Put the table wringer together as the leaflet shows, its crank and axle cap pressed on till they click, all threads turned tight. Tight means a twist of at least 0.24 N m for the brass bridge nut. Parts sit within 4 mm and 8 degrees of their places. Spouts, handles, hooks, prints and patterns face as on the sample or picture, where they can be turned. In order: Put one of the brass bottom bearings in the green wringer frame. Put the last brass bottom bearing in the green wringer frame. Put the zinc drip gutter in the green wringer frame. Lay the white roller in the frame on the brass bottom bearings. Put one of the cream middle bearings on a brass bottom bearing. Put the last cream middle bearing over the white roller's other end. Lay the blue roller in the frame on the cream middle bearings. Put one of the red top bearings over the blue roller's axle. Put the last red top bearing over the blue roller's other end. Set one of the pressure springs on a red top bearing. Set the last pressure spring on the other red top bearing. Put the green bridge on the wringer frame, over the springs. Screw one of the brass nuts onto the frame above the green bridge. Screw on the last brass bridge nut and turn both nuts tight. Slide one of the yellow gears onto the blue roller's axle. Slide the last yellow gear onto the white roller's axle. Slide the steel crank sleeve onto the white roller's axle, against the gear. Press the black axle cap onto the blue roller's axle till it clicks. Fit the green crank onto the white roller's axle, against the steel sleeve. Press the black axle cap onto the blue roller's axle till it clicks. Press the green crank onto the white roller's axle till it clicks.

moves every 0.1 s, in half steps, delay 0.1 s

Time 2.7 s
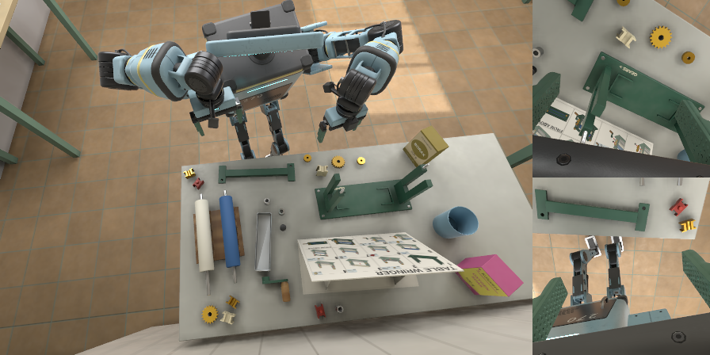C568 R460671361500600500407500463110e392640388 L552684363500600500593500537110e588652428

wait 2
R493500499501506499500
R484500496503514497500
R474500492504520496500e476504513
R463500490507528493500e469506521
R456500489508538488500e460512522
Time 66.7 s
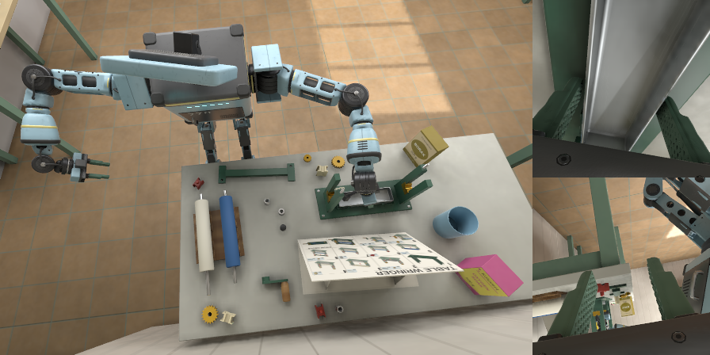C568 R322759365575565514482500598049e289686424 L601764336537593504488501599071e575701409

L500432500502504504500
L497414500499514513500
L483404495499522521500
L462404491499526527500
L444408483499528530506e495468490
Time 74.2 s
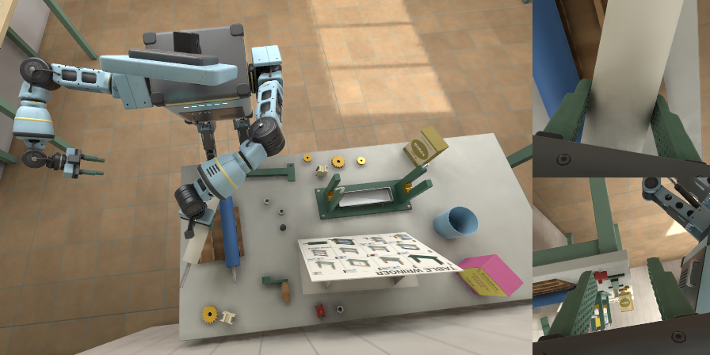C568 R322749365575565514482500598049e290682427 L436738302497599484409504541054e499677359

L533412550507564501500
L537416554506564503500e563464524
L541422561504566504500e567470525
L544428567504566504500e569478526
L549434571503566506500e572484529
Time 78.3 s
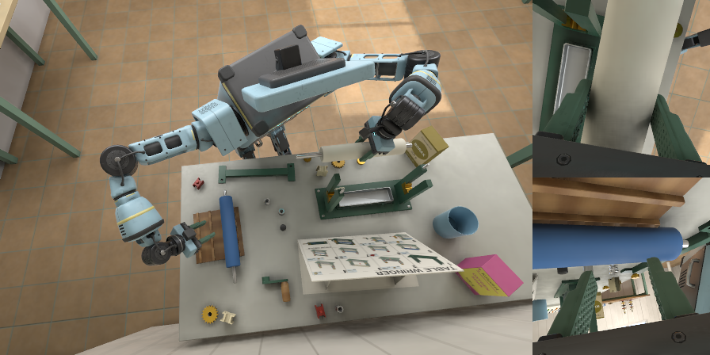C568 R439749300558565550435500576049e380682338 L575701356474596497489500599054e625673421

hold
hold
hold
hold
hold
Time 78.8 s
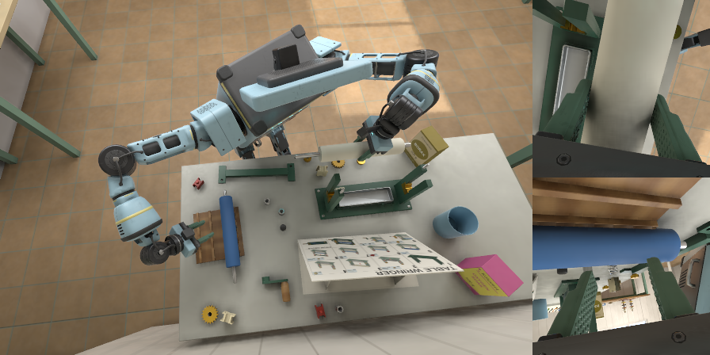C568 R438749300558565549435500576049e379682338 L574701356474597497489500599054e624673421

hold
hold
L507494507
L516492507
L542496482
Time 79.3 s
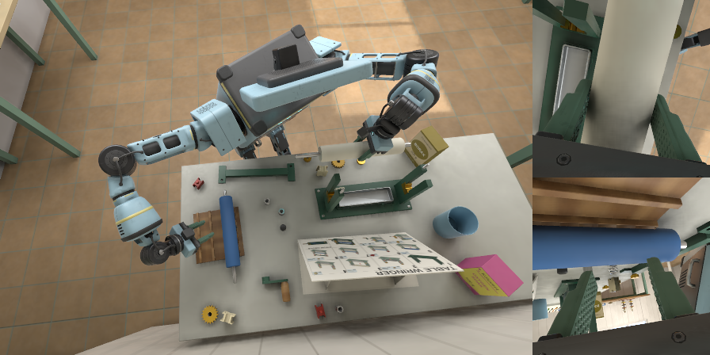C568 R437749300558565549435500576049e379682338 L574701356474597497489500599054e625673422

L565506451
L574514430
L571518422
L559524426e480510454
L546530439e482508461
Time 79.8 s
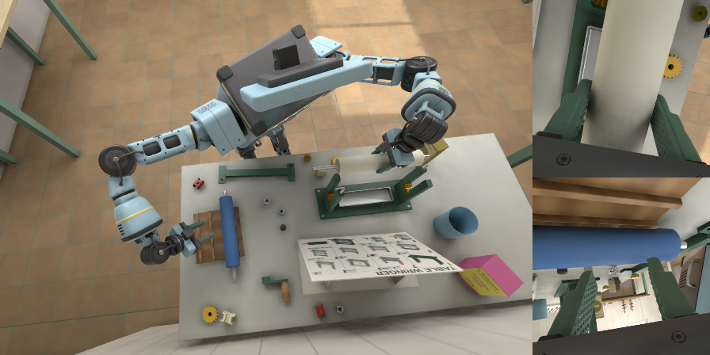C568 R438749300558565549435500576049e379682338 L591704341474596497489500599054e622677412

L526532464
L508530488
L500522500
L500514503
hold
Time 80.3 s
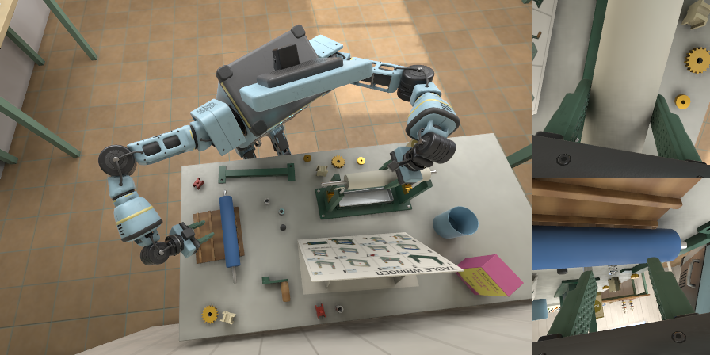C568 R438749300558565549435500576049e379682338 L596713335474597497489500599054e622681410

L499500499
L499496499
hold
L499498501
L496508499
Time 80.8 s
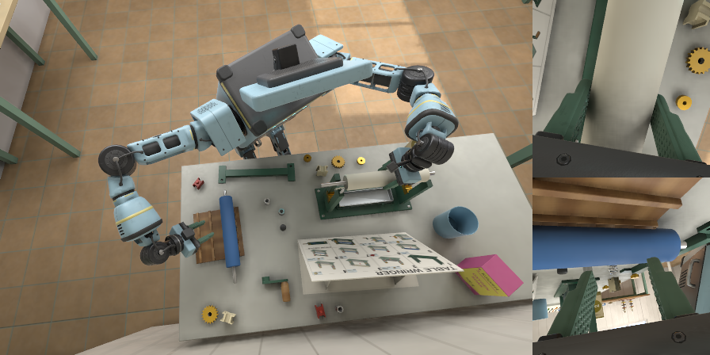C568 R437749300558565549435500576049e379682338 L596714335474597497489500599054e622681410

L493522499
L493536499501500501500
L497546500
L499552501500500503500
L499556501
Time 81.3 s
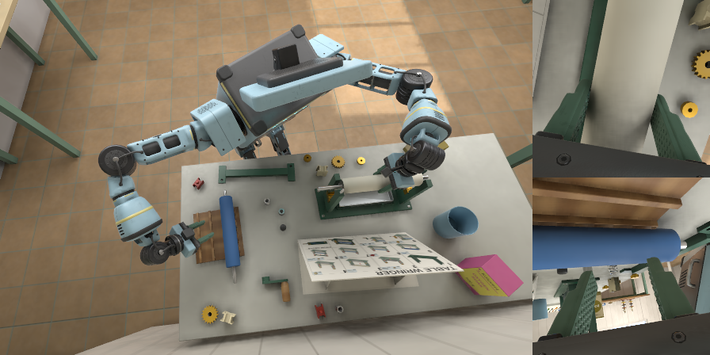C568 R437749300558565549435500576049e379682338 L595725334473596497489500599054e623687410

L499558501499500501500
L499554501500500503500
L499542501500500503500
L500528500e503510503
L500516500e501506501
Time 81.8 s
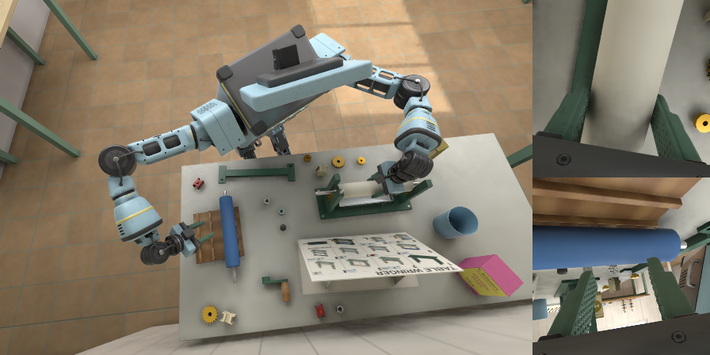C568 R438749300558565549435500576049e379682338 L595739334472596497489500599054e625694411

L501510501e501504501
L504504501e502500504
L509502503e502498504
L506502503
L501510501499500499500
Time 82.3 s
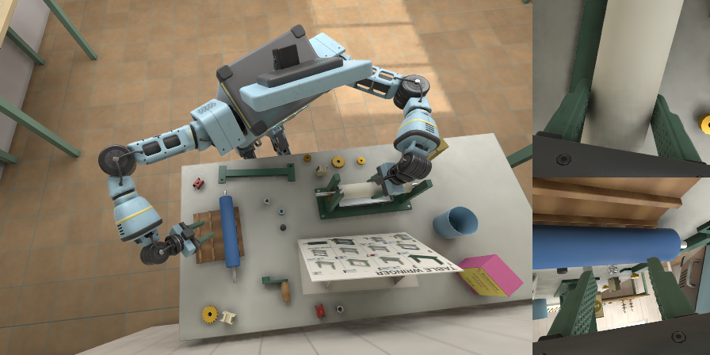C568 R437749300558565549435500576049e379682338 L596741335472596497489500599054e625695412

L497522500500500497500
L497528500501500496500
L497522500
L499508499500500497500
L500500500
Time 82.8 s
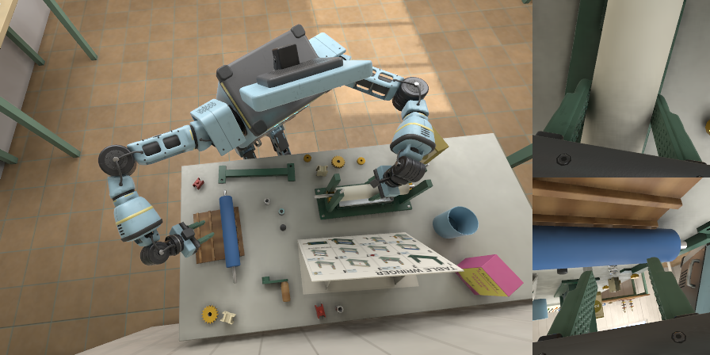C568 R438749300558565549435500576049e379682338 L595747334475597498489500599054e625697411

hold
hold
hold
L499500501500500500510
hold
hold
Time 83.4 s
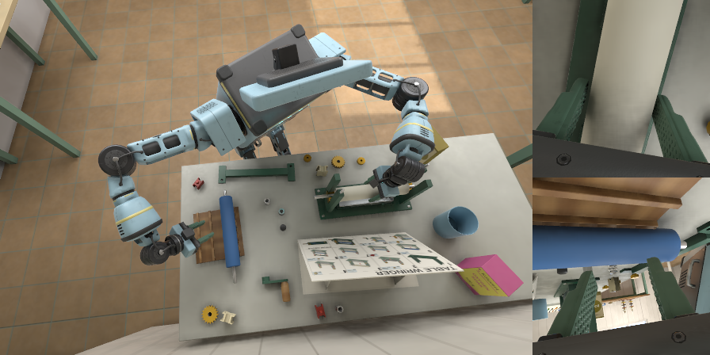C568 R437749300558565549435500576049e379682338 L595747335475597497489500599064e625697412

hold
R503496494504508507500 L500488500
R505486483515522519500 L500462500
R506482470522536529500 L496436507500502506500
R509488462525544535500 L491424524500506514500
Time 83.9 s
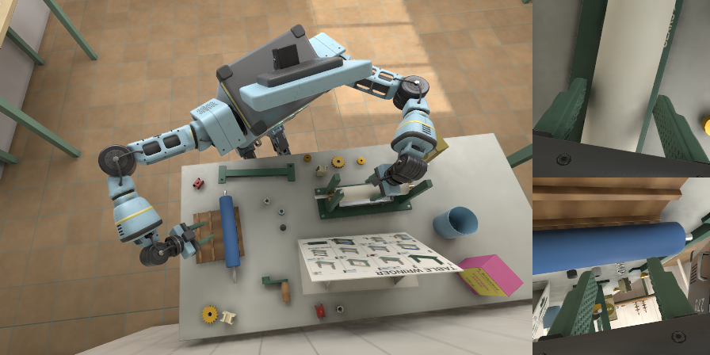C568 R438747297557567547449485585049e380681337 L595740335473596497489500599064e625694412

R512496459527548536500 L483436550501508523500
R513500457527550536500 L474460580501508528500
R513502454528550535500 L469490600502510532500e535522588
R513502454526552533500 L468516604501510534500e533534597
R513504454526552533500 L466534600500510535500e525546595
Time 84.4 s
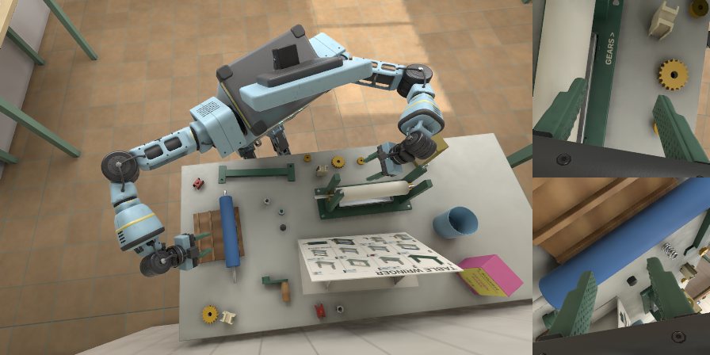C568 R441747284554575539501453588049e383683331 L588732356450586501498498600064e633697430

R511504456525552532500 L467542596500510535500
R510506454525554532500 L470546593501510534500
R510504454524554530500 L473544587500508533500
R510502454522556529500 L477534574499506527500
R510502454523558528500 L482518557499504518500
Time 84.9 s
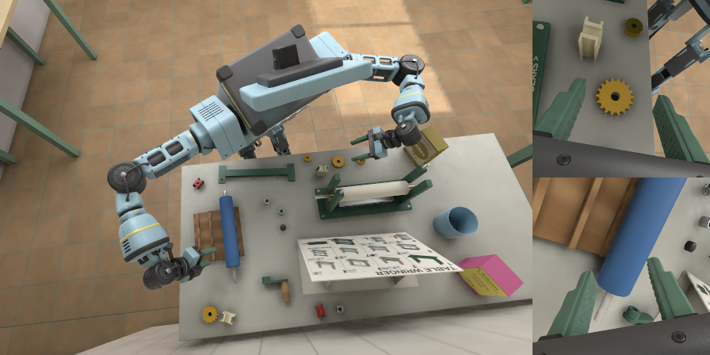C568 R444748272549582531555444561049e387690325 L581743380427568505506499600064e635709453

R509502453522558526500 L488506533499502510500
R506506453521558525500e518616475 L496502513500502506500e499504513
R509504453522558523500e530606474 Le500496500
R514500453520560522500e540574469
R511498453519560523500e541540468
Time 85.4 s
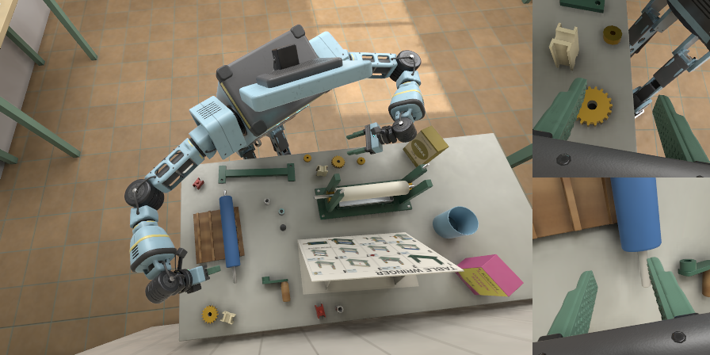C568 R446749259545587522587452510049e393714318 L580744384424564506508500600064e635709457

R510500454519560521500e539530473 L500502500
R511498453518562519500e539520473
R510504454518562519500
R510500454516562518500
R511500456516562515500
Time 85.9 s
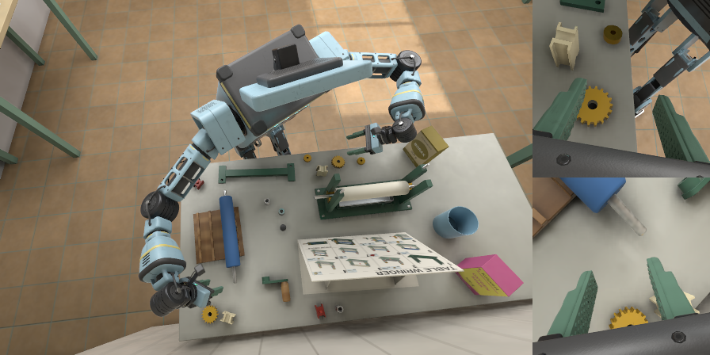C568 R449749246539591513583472451049e404719310 L580744384424564506508500600064e635709457

R511500456515562514500
R510500454515562514500
R510500454513564512500
R511500456513564512500
R511500456513564510500
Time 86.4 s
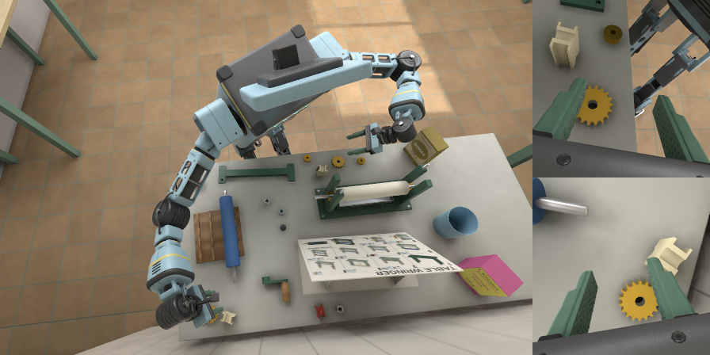C568 R451749234532595504542489410049e415718304 L580744385424564506508500600064e635709457

R513502454512564508500
R513508457509564508500
R512516464507562507500
R509520476507556504500
R507522487506544503500
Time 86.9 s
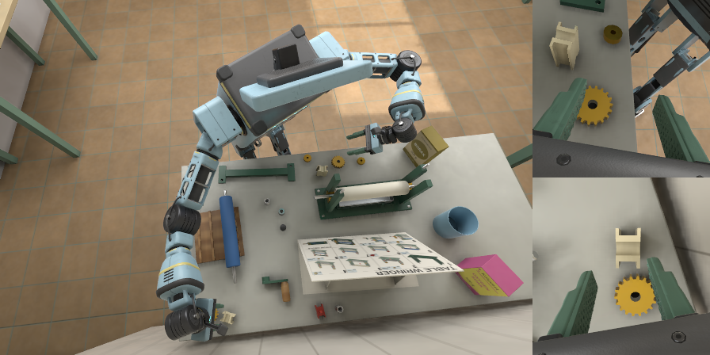C568 R454752224526596495486499401049e423717300 L580744385424564506508500600064e635709457

R504516496503528503500
R501508499
hold
hold
hold
R500514500
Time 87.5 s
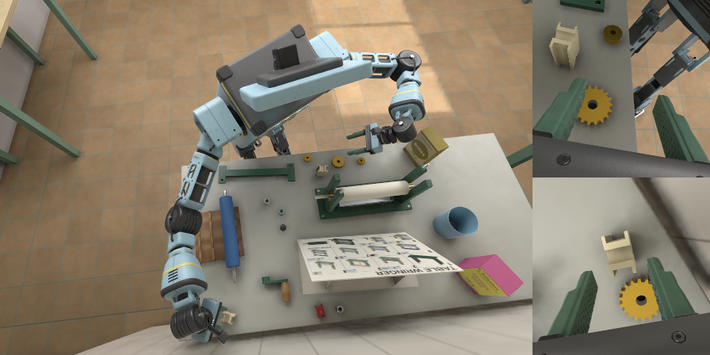C568 R455754223525597493474500403049e423719300 L580744385424564506508500600064e635709457

R501526499
R504530498500498500500
R506524500
R506518500
R504512498
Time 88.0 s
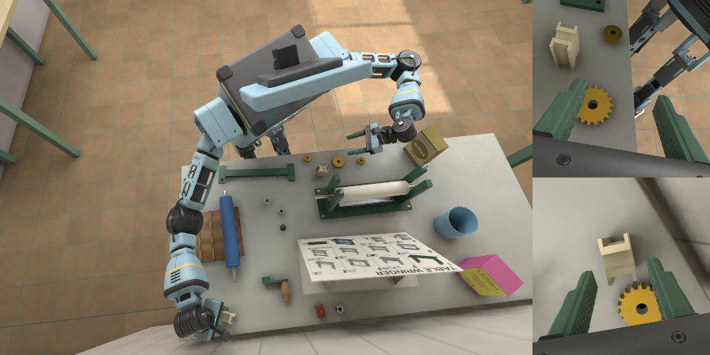C568 R456760223525597493475500403049e424721300 L580744384424564506508500600064e635709457

R501508499
hold
hold
R500500500500500500460
R500500500500500500460
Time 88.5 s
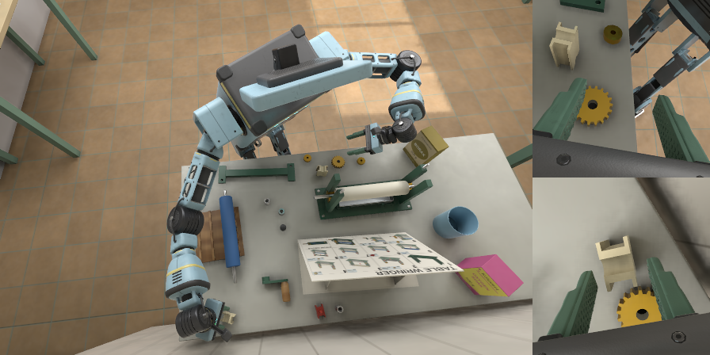C568 R456761223525597493475500403048e424722300 L580744385424564506508500600064e635709457

R500500500500500500460
R500500500500500500473
hold
hold
R501478501497492500500
R502456504496482502500
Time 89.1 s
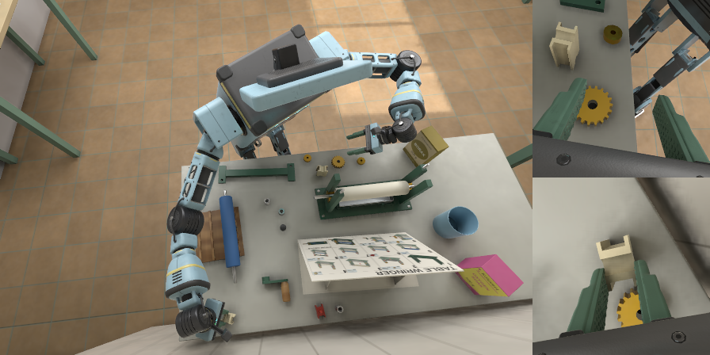C568 R456761223525597493476499403026e424721300 L580744385424564506508500600064e635709457

R508444521490464505500
R514442541483446506500
R520444555482438508500
R523446560482438508500
R524450562482436508500
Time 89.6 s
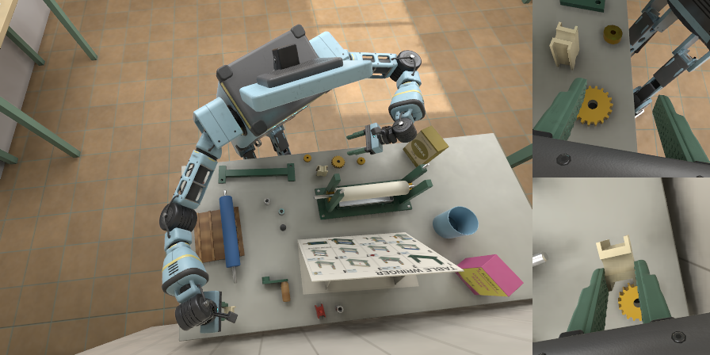C568 R460746232522597491519487403026e415718303 L580744385424564506508500600064e635709457

R524450562483436509500
R524452562483436509500
R527452561485436508500e480480506
R529454563486438509500e485478505
R530456564485438510500e486472503
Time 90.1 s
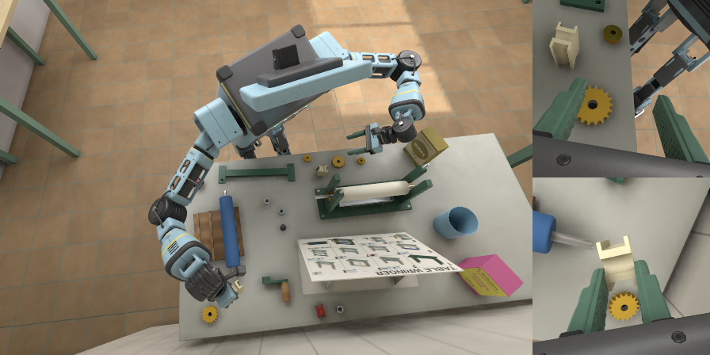C568 R467733249520597489571477433026e409714306 L580744385424564506508500600064e635709457

R533460564485436510500e490472502
R534462563486436509500e500474497
R537464563488436510500e505474494
R541466564486436512500e511474491
R543468562486438512500e515474490
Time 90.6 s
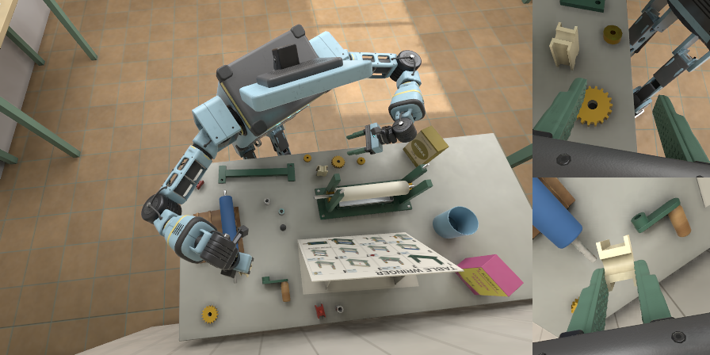C568 R477722266517598486598481489026e409706305 L580744385424564506508500600064e635710457

R544470564488438510500e518470490
R544474564489438512500e522468488
R546476562488438513500e525462488 L500500500
R549476562488436513500e531454488
R549476562489436512500e536456488
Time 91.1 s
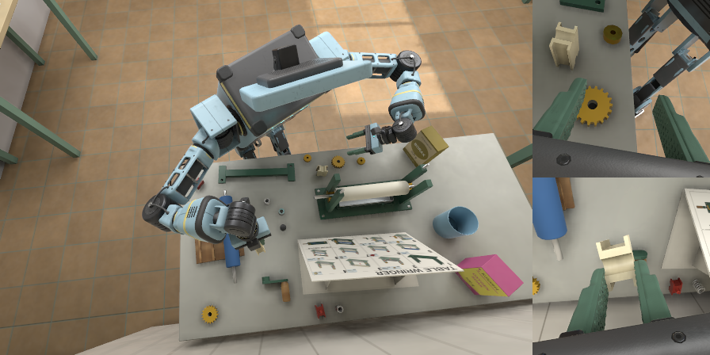C568 R489715283514598484587495548026e415696301 L580744385424564506508500600064e635709457

R550480561489438512500e539458488
R550480561490438513500e545452490 Le500500500
R551480562489436514500e551446493
R553482561489436514500e552448494
R554484562490436513500e558444500
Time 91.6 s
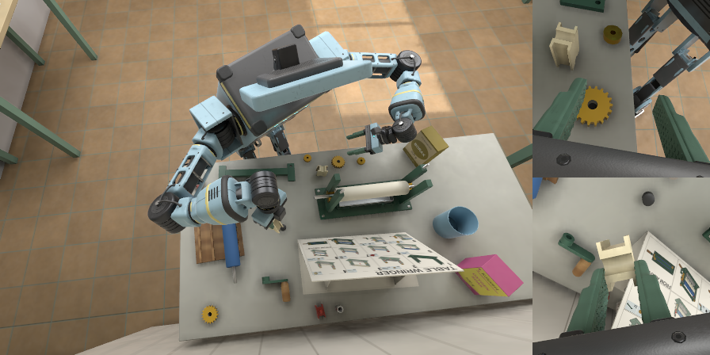C568 R503709300512598482544511589026e428683299 L580744385424564506508500600064e635709457

R553484561492438514500e561452500
R554484559492438514500e564448505
R554484559492436514500e570452508
R554486559491436516500e571454512
R557486559491436516500e573454516
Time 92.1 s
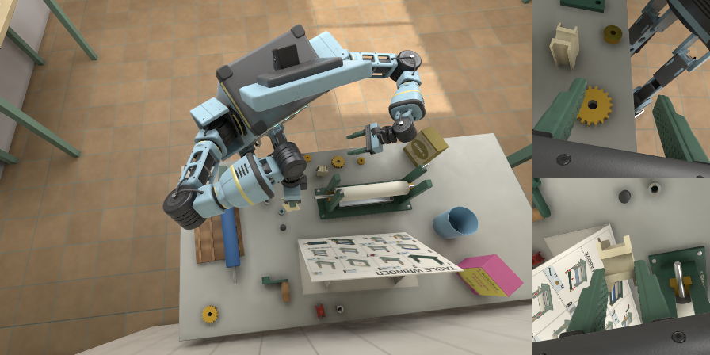C568 R518705316509598480483521596026e446670300 L580744385424564506508500600064e635709457

R557484556492438514500e576462519
R557484556493438516500
R557484554495438517500
R560484553495438517500e572464535
R562482551493436516500e571462542
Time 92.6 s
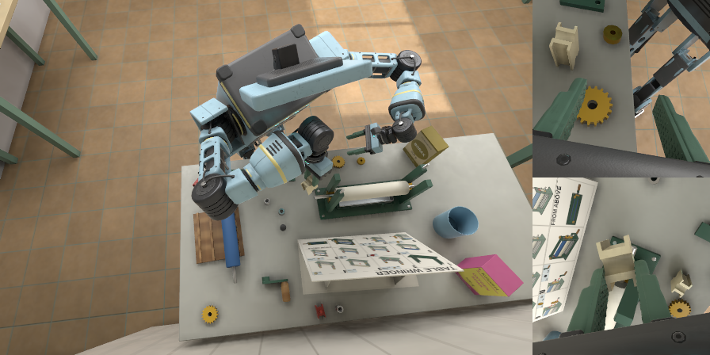C568 R534701331506597478430520568026e468661306 L580744384424564506508500600064e635709457

R564480543492436517500e573478539
R567480525493436519500e572492535
R569484502495438517500e556486537
R560494477496442516500e537492524
R546506466496446516500
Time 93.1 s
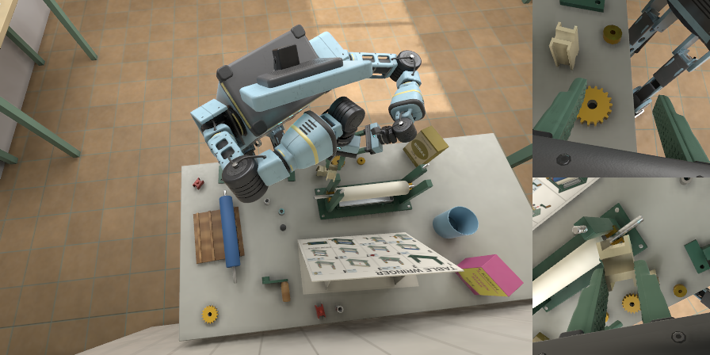C568 R552696338503597475402507516026e484656316 L580744385424564506508500600064e635709457

R525520474498460511500
R508528488497474506500
R500524497497488503500
R499518501
R500510503
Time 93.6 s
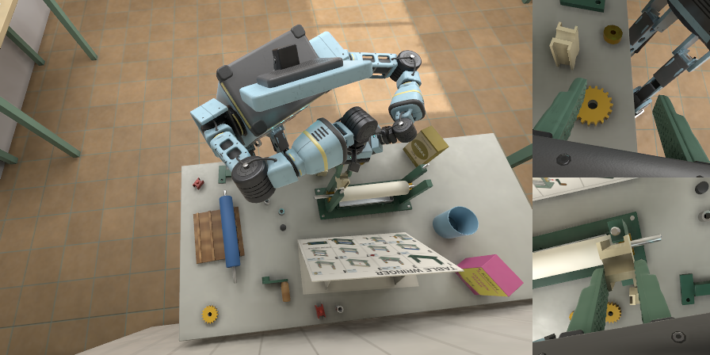C568 R557701333503597474401500489026e487661314 L580744385424564506508500600064e635709457

hold
hold
R501506499
R501510499499502499500
R501512499
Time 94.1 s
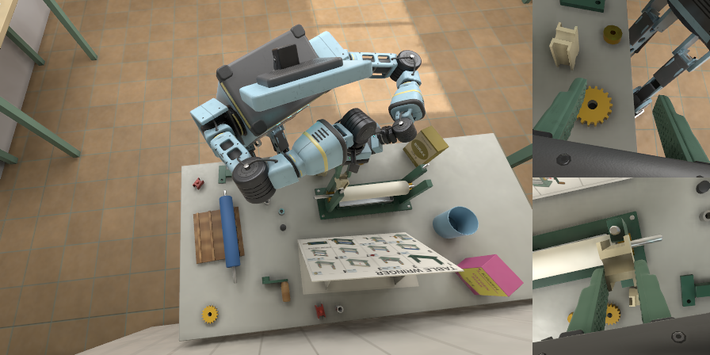C568 R557703333503596474401500489026e487661314 L580744385424564506508500600064e635709457

R499508499
hold
R497502500
R503502500
R507502501
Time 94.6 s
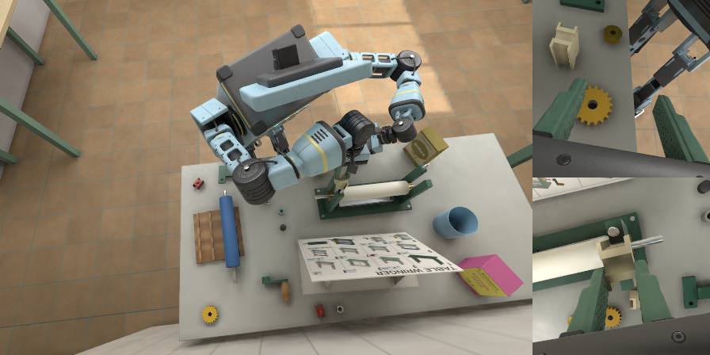C568 R557705333503596473401500490026e487662314 L580744385424564506508500600064e635709457

R503504500
R499506501500500500500
hold
hold
hold
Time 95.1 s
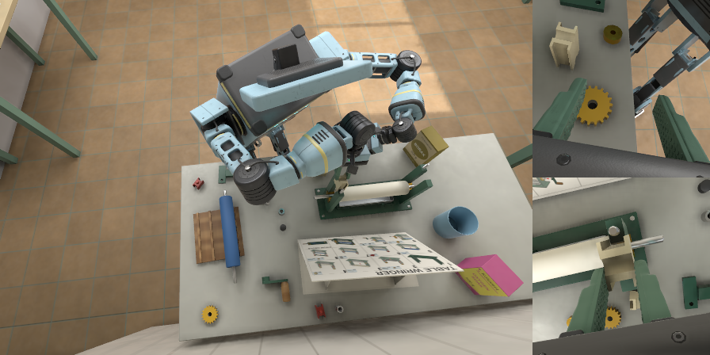C568 R557706333502596473401500490026e487662313 L580744385424564506508500600064e635709457

R499524499
R500548500
R501564499
R501566499
R500566500
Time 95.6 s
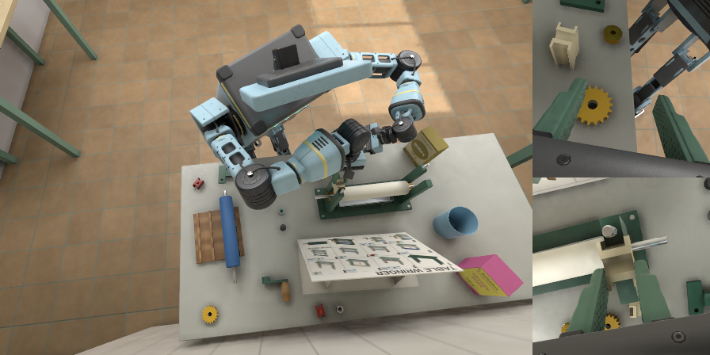C568 R557718333502596473401499490026e488668311 L580744385424564506508500600064e635709457

R500568500e504526490
R501564499
R501556499
R501538499
R501522499
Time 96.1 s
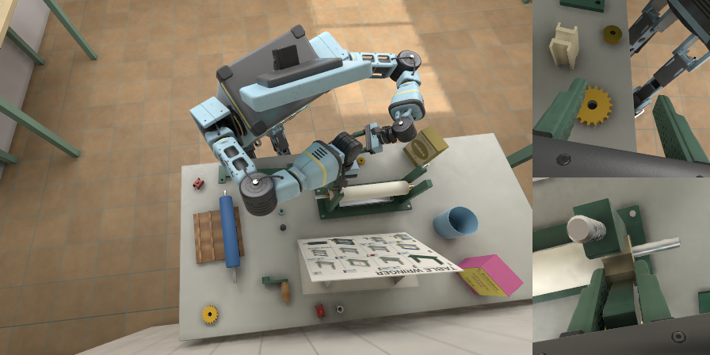C568 R557733333502596473401500489026e490675308 L579744385424564506508500600064e635710457

R500510500
hold
hold
R501500499500500500510
hold
